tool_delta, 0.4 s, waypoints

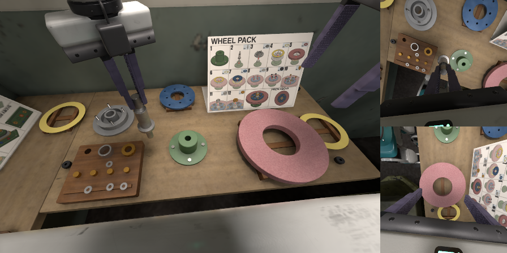R 290 178 256, 0 100 0, 6 0 100, 128. L -126 222 237, -1 100 -1, 82 2 57, 19. Base. Head -5 54. Camera 480, 0 81 59, 100 0 0

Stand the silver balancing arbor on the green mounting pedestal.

R500500500500500500500 L441605515500500499481 E500500
